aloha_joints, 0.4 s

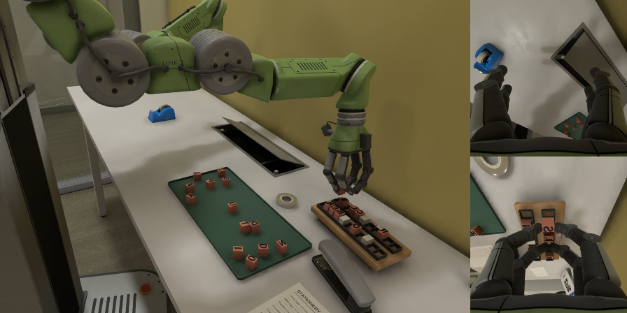R joints -10 29 50 10 20 -107 31, 645 -158 92, 6 -24 -97, 97 24 0, 16, tips 18 -16 146, 18 16 146, -18 8 143, -18 -7 143. L joints 34 -21 81 55 113 156 -132, 409 422 162, 0 0 -100, 86 -50 0, 126, tips 18 74 147, 18 -74 147, -18 -74 147, -18 74 147. Torso joints 684. Base. Camera 233 -716 504, 21 85 -48, 98 -21 6
[0.600, -0.358, 1.422, 0.961, 1.968, 2.729, -2.301, 1.00, 0.018, 0.074, 0.147, 0.018, -0.074, 0.147, -0.018, -0.074, 0.147, -0.018, 0.074, 0.147, -0.177, 0.504, 0.878, 0.177, 0.354, -1.874, 0.536, 0.12, 0.018, -0.016, 0.146, 0.018, 0.016, 0.146, -0.018, 0.008, 0.143, -0.018, -0.007, 0.143, 0.684, 0.000, 0.000, 0.000]

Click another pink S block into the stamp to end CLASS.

[0.600, -0.357, 1.421, 0.960, 1.968, 2.729, -2.300, 1.00, 0.018, 0.074, 0.147, 0.018, -0.074, 0.147, -0.018, -0.074, 0.147, -0.018, 0.074, 0.147, -0.177, 0.508, 0.870, 0.177, 0.351, -1.870, 0.535, 0.00, 0.018, -0.009, 0.144, 0.018, 0.006, 0.143, -0.018, 0.006, 0.143, -0.018, -0.006, 0.143, 0.684, 0.000, 0.000, 0.000]
